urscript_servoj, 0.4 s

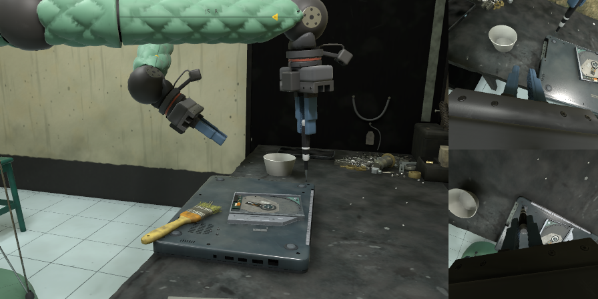R joints 88 1 -81 26 80 -87 163, 1110 -41 145, 8 1 -100, 67 -75 4, 15. L joints 104 20 -124 101 36 -67 -67, 912 23 98, 81 11 -57, 14 -99 0, 16. Torso joints 541. Camera 1162 -846 292, -26 94 -24, 96 27 0
servoj([1.5293, 0.0186, -1.4182, 0.4479, 1.3896, -1.5139, 2.8362]) # right
rq_move(221) # right
servoj([1.8119, 0.3575, -2.1713, 1.7613, 0.6290, -1.1725, -1.1715]) # left
rq_move(217) # left
set_torso([0.541])

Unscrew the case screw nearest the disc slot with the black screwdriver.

servoj([1.5180, 0.0369, -1.4168, 0.4805, 1.3842, -1.5091, 2.8484]) # right
rq_move(255) # right
servoj([1.8115, 0.3571, -2.1714, 1.7603, 0.6294, -1.1719, -1.1721]) # left
